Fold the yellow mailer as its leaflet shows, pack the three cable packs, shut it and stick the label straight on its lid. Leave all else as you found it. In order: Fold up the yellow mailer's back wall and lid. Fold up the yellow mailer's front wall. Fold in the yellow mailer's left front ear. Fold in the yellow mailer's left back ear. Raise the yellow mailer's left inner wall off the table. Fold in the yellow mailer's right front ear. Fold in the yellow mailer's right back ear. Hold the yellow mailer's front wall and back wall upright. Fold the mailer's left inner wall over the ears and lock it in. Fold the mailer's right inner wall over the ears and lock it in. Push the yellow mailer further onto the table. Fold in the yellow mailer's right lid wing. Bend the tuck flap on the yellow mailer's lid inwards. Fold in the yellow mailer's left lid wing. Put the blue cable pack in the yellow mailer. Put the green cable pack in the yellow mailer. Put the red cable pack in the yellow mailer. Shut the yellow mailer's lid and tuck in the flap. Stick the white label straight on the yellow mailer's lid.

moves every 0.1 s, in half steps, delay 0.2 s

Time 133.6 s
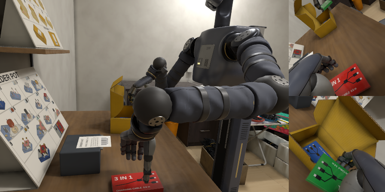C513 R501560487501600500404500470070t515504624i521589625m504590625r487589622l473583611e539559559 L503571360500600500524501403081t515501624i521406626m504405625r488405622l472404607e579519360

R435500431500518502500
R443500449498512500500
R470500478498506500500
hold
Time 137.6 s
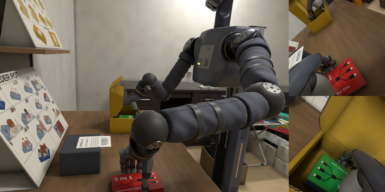C513 R485579468500600500400500492083t515499625i521595625m504598625r487595622l473592608e537559540 L503583361500600501524501403071t516495624i521409625m504409625r488409622l474416610e577524363

R527418510500496500500m500497500
R543440525500494500500e492494508 L500484500
R560472546502488500500e509506541 L500458502
R561496562501482498500e523514564 L502438510498496500500
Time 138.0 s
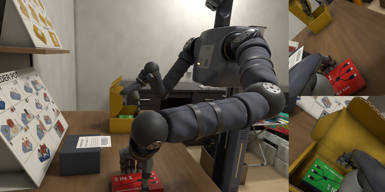C513 R488563469500600500400500490082t515499625i521594626m504596625r487595622l473594607e534557537 L503583360500600501524501403071t516495624i521410625m504409626r488410622l474416610e577524363

R549500569500478498500 L506432525500490500500
R529502571500474500500 L508434541500482500500e542476478
R511502573500470500500 L509438557500474500500e552472476
R499502574500468498500 L512450571500470500500
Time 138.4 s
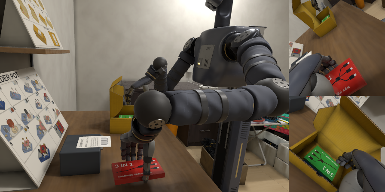C513 R498560479500600500402500480081t515499625i521594626m504595625r487595622l473594607e537559550 L503574362500600500526500403071t515495624i521410625m504409626r488410622l474415610e581520360

R495502575500466500500 L515464581502468500500
R492498574500466500500 L514478585502466500500
R490494570499468502500 L514488587502466500500
R486488563495470505500 L512494588502466500500
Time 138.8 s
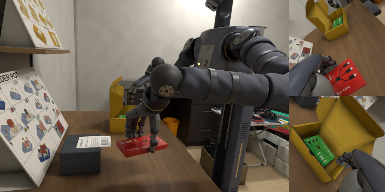C513 R500560495500600500409500458081t515499625i521594626m504595625r487595622l473594607e542556573 L505561375500600499545499411071t515495624i521410625m504409626r488410622l473415610e593515356

R480482556492470508500 L512496588500466500500
R477474551490470509500 L510496588500466500500
R473470545488472511500 L506496587502466500500
R467466536489474513500 L501498586502466501500
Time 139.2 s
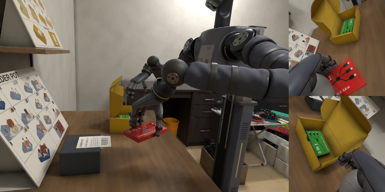C513 R497557511496600496425495434081t515499625i521594626m504595625r487595622l473594607e549545594 L508559397500600499569499427071t515495624i521410625m504409626r488410622l473415610e598513354

R458464524493478512500 L497500585502466500500
R447462510498482511500 L495500585502464500500
R436462496505484511500 L493500584500464500500
R427462484509488510500 L491498584500466500500
